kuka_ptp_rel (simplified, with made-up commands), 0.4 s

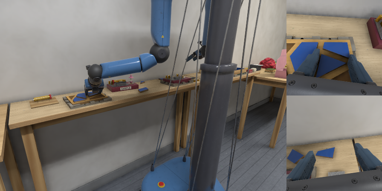R joints 60 -8 110 49 -76 116, 414 -466 171, 82 5 -57, 6 -100 0, 94. L joints 63 -8 89 51 -72 93, 382 443 40, 75 -15 -64, -20 -98 0, 68. Torso joints 830. Base. Camera -558 758 325, 77 -56 -31, -59 -81 0

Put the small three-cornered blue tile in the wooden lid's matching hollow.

R: PTP_REL {A1 0.00, A2 0.05, A3 -0.09, A4 0.01, A5 0.01, A6 -0.01}
L: PTP_REL {A1 -3.67, A2 -1.53, A3 9.57, A4 -3.46, A5 -4.40, A6 1.50}
